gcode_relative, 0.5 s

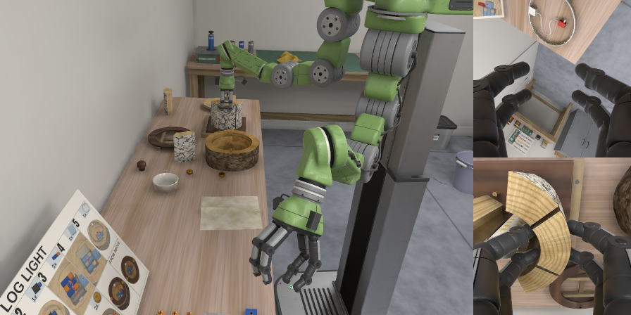R 433 -534 136, 0 0 -100, 9 100 0, 28, tips 18 -21 145, 18 22 145, -18 22 145, -18 -22 145. L 407 619 252, 36 46 -81, -87 -14 -47, 51, tips 18 33 147, 18 -33 147, -18 -33 147, -18 33 147. Base. Camera 540 1124 779, -8 -87 -48, -100 8 3

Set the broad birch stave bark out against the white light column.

T1 G91 G1 X0.0 Y0.2 Z-1.5 A0.0 B0.0 C0.0 S29.6
T1 M100 (thumb) -0.7 -28.2 13.1
T1 M100 (index) 1.0 42.2 24.1
T1 M100 (middle) 1.0 42.3 22.2
T1 M100 (ring) 1.0 -41.8 21.5
T2 G91 G1 X-0.1 Y0.3 Z-0.1 A0.0 B0.0 C0.0 S51.0
